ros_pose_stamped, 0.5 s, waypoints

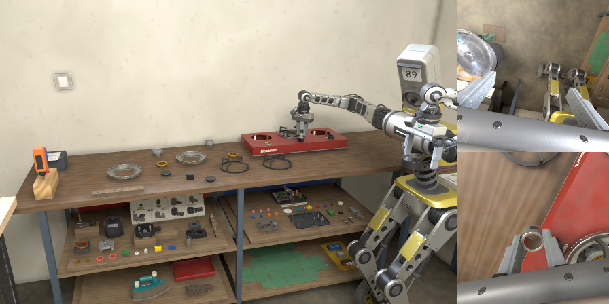R 299 -568 140, 0 -1 -100, 61 -79 1, 30. L 321 346 344, 0 0 -100, 0 -100 0, 110. Base. Camera 1204 1291 789, -23 -91 -35, -97 25 1
right_pose: {position: {x: 0.2988, y: -0.5684, z: 0.1397}, orientation: {x: 0.947, y: 0.322, z: 0.000, w: 0.003}}
right_gripper: {position: 0.0301}
left_pose: {position: {x: 0.3208, y: 0.3461, z: 0.3440}, orientation: {x: 1.000, y: 0.001, z: 0.000, w: 0.000}}
left_gripper: {position: 0.1100}
base: {forward: 0.0000, left: 0.0000, turn_left: 0.000}

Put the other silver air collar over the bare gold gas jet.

right_pose: {position: {x: 0.1537, y: -0.6942, z: 0.1393}, orientation: {x: 0.935, y: 0.355, z: -0.002, w: 0.000}}
right_gripper: {position: 0.0202}
left_pose: {position: {x: 0.3209, y: 0.3460, z: 0.3441}, orientation: {x: 1.000, y: 0.001, z: 0.000, w: 0.000}}
